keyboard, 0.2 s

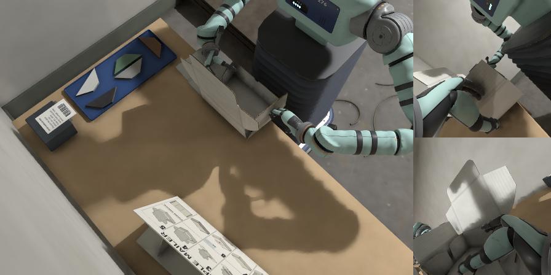R 73 1311 808, 72 4 -69, -68 -18 -71, 78, tips 17 -5 105, 18 84 106, 4 87 105. L 246 1271 611, -24 93 27, 64 36 -68, 51, tips 13 -7 104, 18 -71 105, 4 -70 105. Base. Camera 2194, 1 92 40, 100 -1 0

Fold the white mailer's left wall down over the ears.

L> a16 f1 w18 z4 middle 0 -2 0
